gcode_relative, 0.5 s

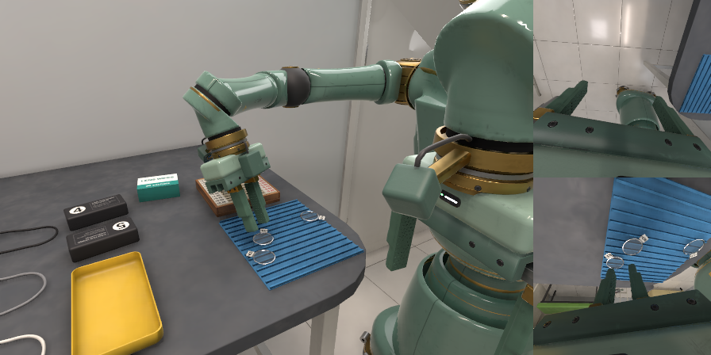R 614 -14 61, -22 33 -92, -81 -58 -1, 22. L 532 281 136, 0 0 -100, 0 -100 0, 110. Camera 752 435 358, -30 -86 -42, -94 33 -1

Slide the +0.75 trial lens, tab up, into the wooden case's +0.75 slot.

T1 G91 G1 X10.6 Y16.3 Z-20.6 A0.7 B0.9 C12.4 S22.4
T2 G91 G1 X0.0 Y0.1 Z0.0
